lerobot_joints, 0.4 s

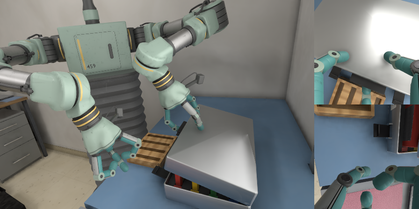R joints 90 18 -105 85 -99 65 -153, 546 9 896, 4 34 -94, 94 29 14, 10, tips 0 0 146, 17 10 108, -16 9 108. L joints 99 31 -113 110 -140 118 46, 480 239 939, 9 46 -89, 98 9 15, 71, tips 0 43 147, 37 -22 146, -38 -22 146. Torso joints 378. Base. Camera 943 16 1204, -91 23 -35, 29 95 -11
{"right_j1.pos": 90.0, "right_j2.pos": 18.5, "right_j3.pos": -105.5, "right_j4.pos": 84.8, "right_j5.pos": -99.3, "right_j6.pos": 65.0, "right_j7.pos": -153.1, "right_grip.pos": 7, "right_thumb_x.pos": 0.0, "right_thumb_y.pos": 0.4, "right_thumb_z.pos": 146.4, "right_index_x.pos": 16.5, "right_index_y.pos": 9.9, "right_index_z.pos": 107.9, "right_middle_x.pos": -16.3, "right_middle_y.pos": 9.2, "right_middle_z.pos": 107.9, "left_j1.pos": 99.2, "left_j2.pos": 30.9, "left_j3.pos": -112.7, "left_j4.pos": 109.8, "left_j5.pos": -139.6, "left_j6.pos": 118.2, "left_j7.pos": 46.0, "left_grip.pos": 50, "left_thumb_x.pos": 0.0, "left_thumb_y.pos": 42.6, "left_thumb_z.pos": 146.9, "left_index_x.pos": 37.4, "left_index_y.pos": -21.9, "left_index_z.pos": 146.4, "left_middle_x.pos": -37.9, "left_middle_y.pos": -22.3, "left_middle_z.pos": 146.4, "t1.pos": 378.3, "forward.pos": 0.0, "left.pos": 0.0, "turn_left.pos": 0.0}

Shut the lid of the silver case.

{"right_j1.pos": 90.0, "right_j2.pos": 18.5, "right_j3.pos": -105.5, "right_j4.pos": 84.9, "right_j5.pos": -99.3, "right_j6.pos": 64.9, "right_j7.pos": -153.1, "right_grip.pos": 7, "right_thumb_x.pos": 0.0, "right_thumb_y.pos": 0.2, "right_thumb_z.pos": 146.4, "right_index_x.pos": 16.6, "right_index_y.pos": 10.0, "right_index_z.pos": 107.8, "right_middle_x.pos": -16.3, "right_middle_y.pos": 9.3, "right_middle_z.pos": 107.8, "left_j1.pos": 95.1, "left_j2.pos": 21.7, "left_j3.pos": -119.6, "left_j4.pos": 109.4, "left_j5.pos": -148.6, "left_j6.pos": 124.8, "left_j7.pos": 60.3, "left_grip.pos": 48, "left_thumb_x.pos": 0.0, "left_thumb_y.pos": 42.6, "left_thumb_z.pos": 146.1, "left_index_x.pos": 37.5, "left_index_y.pos": -21.2, "left_index_z.pos": 146.2, "left_middle_x.pos": -36.4, "left_middle_y.pos": -20.8, "left_middle_z.pos": 146.4, "t1.pos": 378.3, "forward.pos": 0.0, "left.pos": 0.0, "turn_left.pos": 0.0}
